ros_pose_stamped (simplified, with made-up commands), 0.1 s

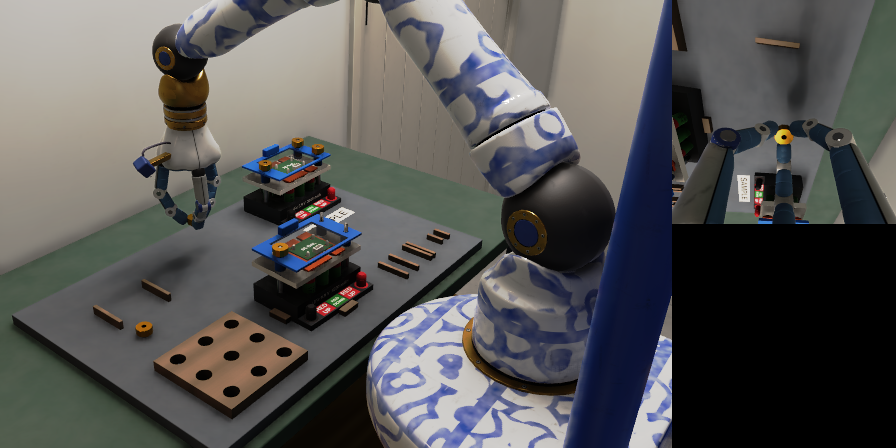R 601 19 100, 1 0 -100, 92 -40 0, 17, tips 0 -16 146, 14 8 146, -15 9 146. Base. Camera -161 666 630, 53 -70 -48, -79 -61 2
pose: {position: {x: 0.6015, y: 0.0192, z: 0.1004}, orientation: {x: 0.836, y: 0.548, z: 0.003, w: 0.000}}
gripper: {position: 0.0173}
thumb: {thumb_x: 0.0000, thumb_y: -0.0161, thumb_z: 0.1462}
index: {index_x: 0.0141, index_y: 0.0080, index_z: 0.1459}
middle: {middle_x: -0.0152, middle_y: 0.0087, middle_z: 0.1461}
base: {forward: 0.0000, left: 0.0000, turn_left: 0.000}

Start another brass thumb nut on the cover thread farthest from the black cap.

pose: {position: {x: 0.5766, y: 0.0042, z: 0.1132}, orientation: {x: 0.695, y: 0.719, z: -0.001, w: -0.002}}
gripper: {position: 0.0027}
thumb: {thumb_x: 0.0000, thumb_y: -0.0089, thumb_z: 0.1432}
index: {index_x: 0.0043, index_y: 0.0019, index_z: 0.1409}
middle: {middle_x: -0.0058, middle_y: 0.0034, middle_z: 0.1417}
base: {forward: -0.0001, left: 0.0001, turn_left: 0.000}
